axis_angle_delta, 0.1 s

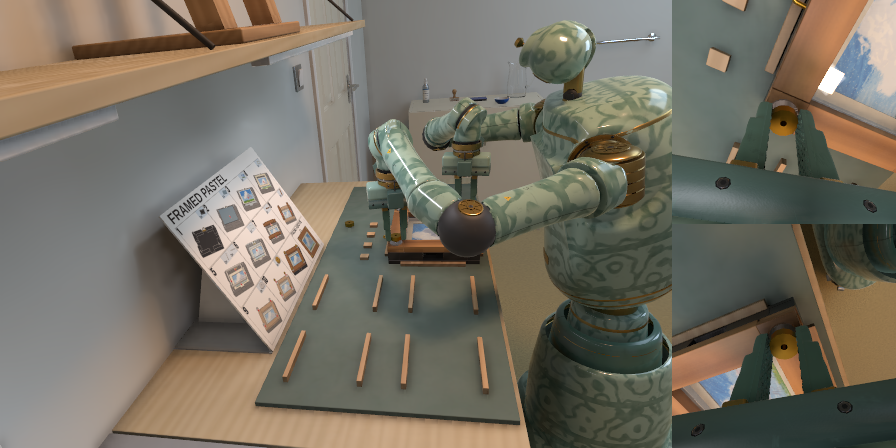R 356 -17 72, 0 2 -100, -99 15 0, 22. L 516 180 74, 0 1 -100, -98 -20 0, 22. Base. Camera 414 1149 531, 22 -89 -40, -98 -19 -10

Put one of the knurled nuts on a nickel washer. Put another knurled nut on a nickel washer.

right position: 0.2 -0.1 0.1; rotation: -0.02 -0.10 0.99 6.4; gripper: 1.3
left position: -0.3 -0.2 -0.2; rotation: -0.04 0.08 1.00 6.0; gripper: 1.3
base: 0.0 0.0 0.0
